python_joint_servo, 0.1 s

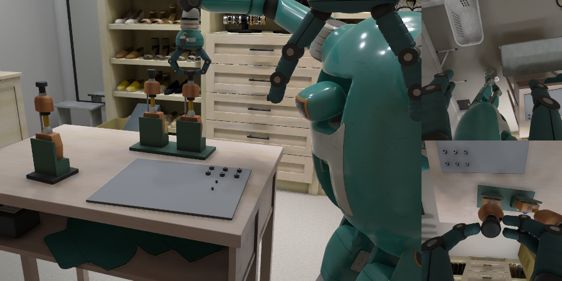R joints 107 100 -90 97 108 -91 35, 417 -462 269, 1 0 -100, 96 -28 1, 33, tips 0 -26 129, 12 24 130, -12 25 131. L joints 107 113 -67 111 -62 112 -7, 301 437 381, -1 0 -100, 82 -58 -1, 126, tips 0 75 145, 12 -74 147, -12 -74 147. Torso joints 473. Base. Camera 485 837 466, -10 -95 -31, -99 10 0
right.servo_j([1.870, 1.743, -1.575, 1.694, 1.879, -1.585, 0.610])
right.gripper.move(0.033)
right.move_thumb(0.000, -0.026, 0.129)
right.move_index(0.012, 0.024, 0.130)
right.move_middle(-0.012, 0.025, 0.131)
left.servo_j([1.872, 1.971, -1.167, 1.937, -1.085, 1.946, -0.125])
left.gripper.move(0.126)
left.move_thumb(0.000, 0.075, 0.145)
left.move_index(0.012, -0.074, 0.147)
left.move_middle(-0.012, -0.074, 0.147)
torso.move(0.473)
base.move(0.000, 0.000, 0.000)

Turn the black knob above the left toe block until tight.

right.servo_j([1.834, 1.742, -1.532, 1.692, 1.878, -1.593, 0.139])
right.move_index(0.012, 0.023, 0.130)
right.move_middle(-0.012, 0.024, 0.130)
